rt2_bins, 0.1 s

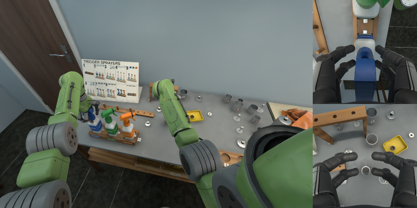R 620 -326 201, 42 -40 -82, -69 -72 0, 25, tips 18 -21 131, 18 20 131, -18 21 131, -18 -21 131. L 697 129 167, 0 0 -100, -83 55 0, 41, tips 19 28 147, 18 -28 146, -18 -28 146, -18 28 146. Base. Head -22 48. Camera 108 -30 815, 62 -25 -74, -37 -93 0

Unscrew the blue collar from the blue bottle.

0 128 128 128 128 128 128 205 128 128 128 128 128 128 128 128 128 128 128 128 128 128 128 128 128 131 209 128 124 128 128 132 128 128 132 128 128 124 128 128 128 128 128 128
